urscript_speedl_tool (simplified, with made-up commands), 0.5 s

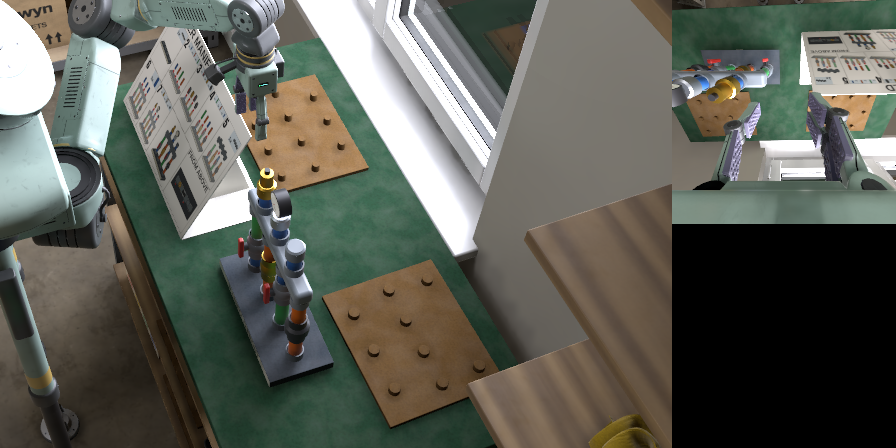R -37 1300 1225, 1 100 -1, -37 1 93, 60. Base. Camera 2431, 7 79 61, 100 -8 0

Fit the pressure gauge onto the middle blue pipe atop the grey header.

speedl(in_tool([-0.011, 0.108, 0.060, -0.01, 0.00, -0.01]), a=5)
rq_move(127)
set_base([0.000, 0.000, 0.000])
